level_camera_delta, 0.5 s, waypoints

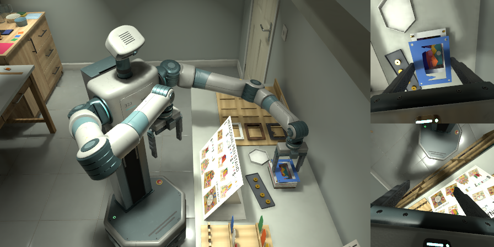R -98 891 861, 0 100 0, 71 0 71, 128. L 459 1136 925, 0 100 0, 100 0 2, 104. Base. Camera 1227, -2 67 75, 100 3 0

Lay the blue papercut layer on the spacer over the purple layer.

R500500500500500500500 L500501514500500500496
